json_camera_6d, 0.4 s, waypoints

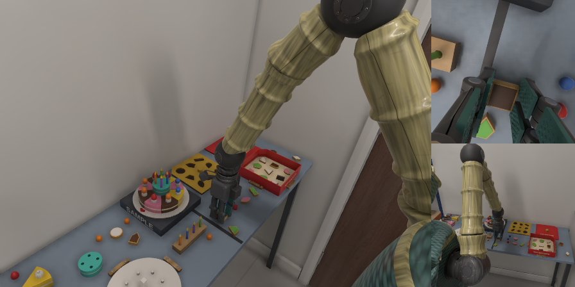R 18 222 924, -10 84 54, 60 -38 70, 29. Base. Camera 714, 10 -84 -53
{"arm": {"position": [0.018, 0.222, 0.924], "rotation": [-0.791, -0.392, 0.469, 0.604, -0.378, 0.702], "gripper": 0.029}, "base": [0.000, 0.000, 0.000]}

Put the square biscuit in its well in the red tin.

{"arm": {"position": [0.069, 0.161, 0.939], "rotation": [-0.825, -0.363, 0.433, 0.558, -0.398, 0.729], "gripper": 0.001}, "base": [0.000, 0.000, 0.000]}
